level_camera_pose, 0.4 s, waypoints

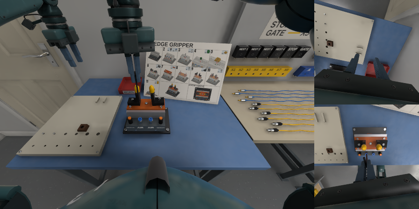R -64 153 282, 1 100 -5, 98 1 22, 4. L -359 177 470, 0 100 0, 0 0 100, 43. Base. Head 0 43. Camera 1245, 0 68 73, 100 0 0
R484538320501600495598501522004 L410544367500600500500500600043 B500500500 E500500

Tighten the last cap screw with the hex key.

R493537319505600498541500591000
